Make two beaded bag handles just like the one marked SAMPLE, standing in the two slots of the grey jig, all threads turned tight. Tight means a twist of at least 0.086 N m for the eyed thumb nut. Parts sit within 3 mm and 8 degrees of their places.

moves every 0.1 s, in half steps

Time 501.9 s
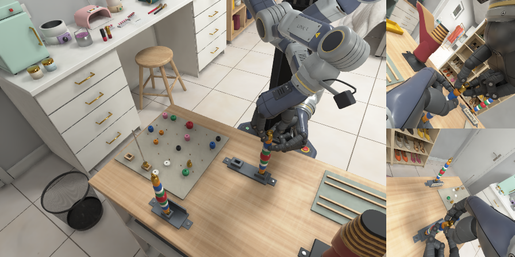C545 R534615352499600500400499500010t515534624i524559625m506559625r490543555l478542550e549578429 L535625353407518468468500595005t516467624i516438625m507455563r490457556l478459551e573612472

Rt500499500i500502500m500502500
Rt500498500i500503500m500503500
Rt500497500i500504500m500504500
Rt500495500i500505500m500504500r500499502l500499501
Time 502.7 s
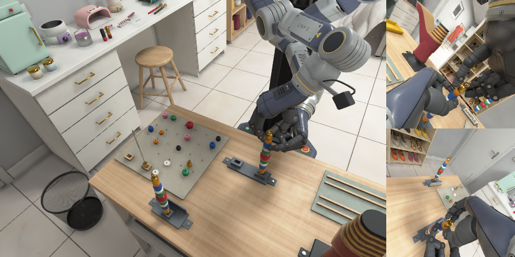C545 R534615352500600500400500501022t514528625i524565625m506565625r490541561l478540555e549577429 L535625353407518468468500595005t516467624i516438625m507455563r490457556l478459551e573612472

Rr500499505l501499504
Rr500500502
Rr500500501
Rl500500501
hold
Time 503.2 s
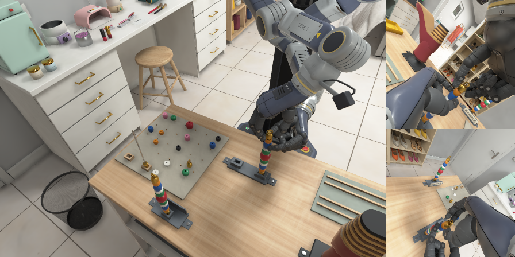C545 R534615352500600500400500501022t514528625i524565625m506565625r490540566l479539559e549577429 L535625353407518468468500595005t516467624i516438625m507455563r490457556l478459551e573612472

R499498503500486500500
R499498503500464500500
R501500502500442500500
R500500504500426500500e499588539
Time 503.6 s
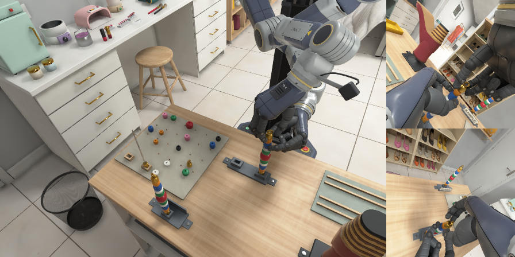C545 R534615352500600500405500468022t514528625i524565625m506565625r490540566l479539560e549589433 L535625353407518468468500595005t516467624i516438625m507455563r490457556l478459551e573612472

R500498504500414500500
R499498503500408500500
R498498501498406501500
R497498503500406500500
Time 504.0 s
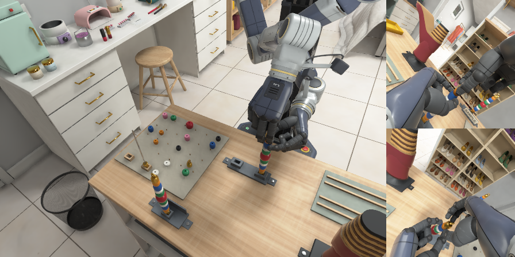C545 R534615352500600500449500414022t514528625i524565625m506565625r490540566l479539560e546604441 L535625353407518468468500595005t516467624i516438625m507455563r490457556l478459551e573612472

R499498503500406500500
R499498503499404498500
R499500503499404498500
R498498501500406500500
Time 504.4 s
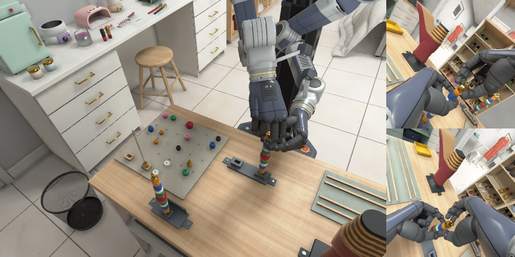C545 R533615353499600500519500402022t514528625i524565625m506565625r490540566l479539560e537607441 L534625353407518468468500595005t516467624i516438625m507455563r490457556l478459551e573612472

R501498502500406500500
R501498502502404499500
R501498502502406499500
R499498503501410497500
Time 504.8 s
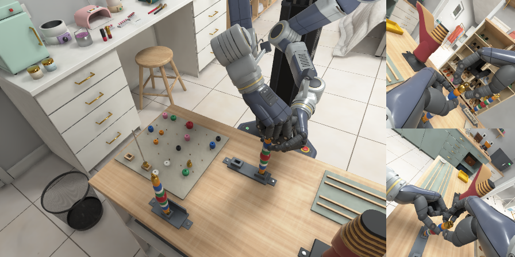C545 R533615352499600500579501439022t514528625i524565625m506565625r490540566l479539560e528597434 L534625353407518468468500595005t516467624i516438625m507455563r490457556l478459551e573612472

R499498503499418498500t501506500i500496501m500495500
R499498503499436498500
R502498504500456500500t500505500i500495500m500495500
R502498504500478500500t500505500i500493500m500495500 Lt499486496i502513496
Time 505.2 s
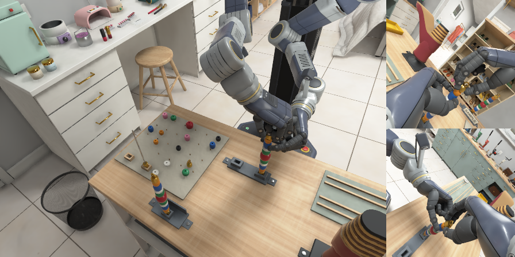C545 R533615352500600500598500478013t515533625i524561626m506560626r490540566l479539560e521580428 L535625353407518468468500595005t516467624i516438625m507455563r490457556l478459551e573612472

Rt500500499i500493500m500499500
Rt500502499i500497499m500499499
Rt500508497i499498498m500497498r500500499l500500499
Rt501513497i499497498m500495498r500500497l500500497
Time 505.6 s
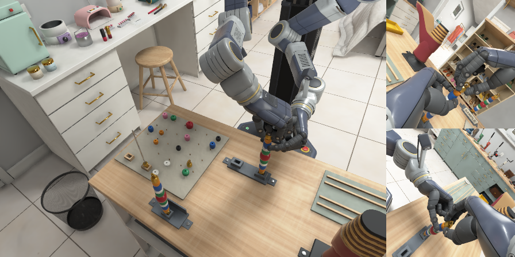C545 R533615352500600500598500478011t515533624i524558625m506559625r490540565l478539559e521578427 L534625353407518468468500595005t515466624i516437625m507455563r490457556l478459551e573612472

R501498502500508500500t501511498i499497499m500496499l501500497
R502498504500526500500t501510497i499496498m500495498r500500497
R502498504500548500500i499495498r500500497l501501498
R502498504500568500500t501510497l501501498e538582530
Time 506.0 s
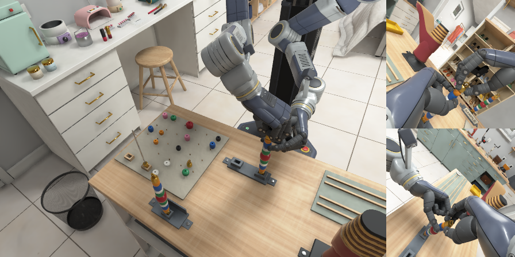C545 R533615352500600500588500453009t515534624i524558625m507560625r490540562l479540556e523588430 L534625353407518468468500595005t515466624i516437625m507455563r490457556l478459551e573612472

R503498503500582500500t502511497i499494499m499494498r500500497l500500498
R503498503501590502500t502513496i498494498m499493497r500500497l500500498
R503498501501594502500l500500498
R503498501500594500500t503513496i498494498r500501497l500501498
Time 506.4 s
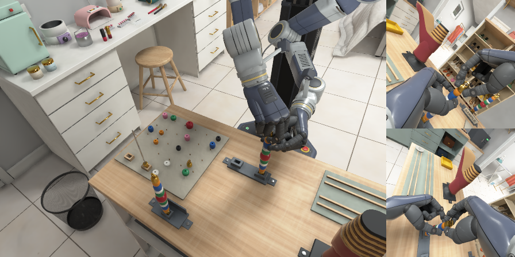C545 R533615353500600500537500407009t514535624i524558625m506559625r490540559l479540553e533603438 L534625353407518468468500595005t515466624i516437625m507455563r490457556l478459551e573612472

R503498501500594500500l500501498
R503498501501596502500
R502498499501596502500r499501499l500501499
R502498499499594503500
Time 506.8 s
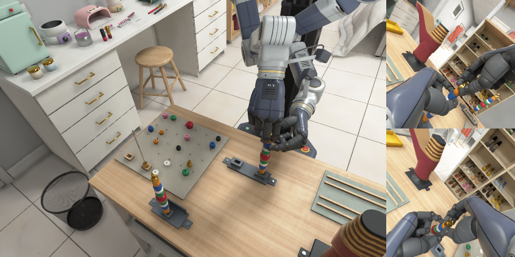C545 R534615353501600500466500406009t515535624i524558625m506559625r490541556l478541551e541607442 L534625353407518468468500595005t515466624i516437625m507455563r490457556l478459551e573612472

R503498501501594502500
R503498501501596502500r500502499
R500498500501596502500
R501498502501592502500
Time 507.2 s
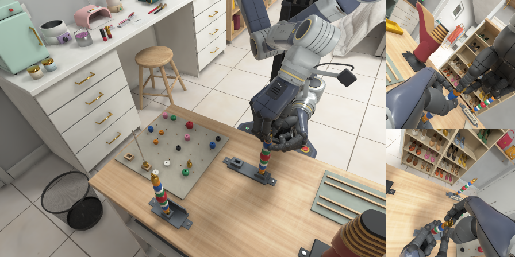C545 R534615352501600500412500453009t515535624i524558625m506559625r490543556l478542551e548599438 L535625353407518468468500595005t515466624i516437625m507455563r490457556l478459551e573612472

R501498502501586502500
R501498502501572502500
R501498502500554500500t502510497i499494498m500495498
R500496504500530500500t501504499i500498499m500498499
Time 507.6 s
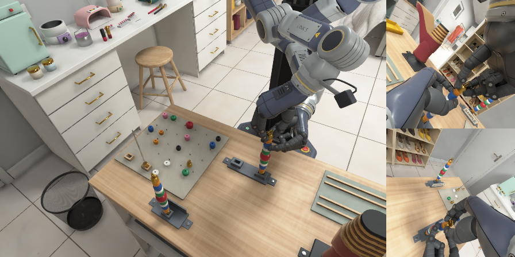C545 R534615352499600500400499499009t515535624i524558625m506559625r490543556l478542551e550580430 L535625353407518468468500595005t515466624i516437625m507455563r490457556l478459551e573612472

Rt500499500i500501500m500501500
Rt500498500i500502500m500502500
R501498502t500497500i499503500m500503500
Rt500496500i499504500m500504500
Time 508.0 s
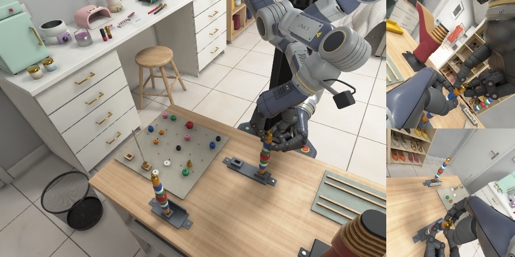C545 R534615352499600500400499501015t514532624i524562626m506562625r490543556l478542551e549578429 L535625353407518468468500595005t515466624i516437625m507455563r490457556l478459551e573612472

Rt500496500i500505500m500505500r500499502l500499501
Rm500503500r500498506l501498505 Lt501486495
Rr500498504l500499504
Rt501499500r500497504l500499503
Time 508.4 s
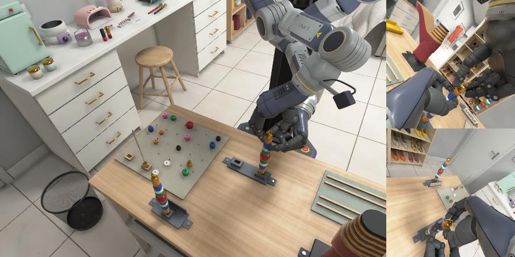C545 R534615352499600500400499501022t514529624i524566626m506565625r490541560l478540555e549578429 L535625353407518468468500595005t516466624i516437625m507455563r490457556l478459551e573612472

Rr500498504l501498503
hold
Rl501499502
Rr500501502l500500501
hold
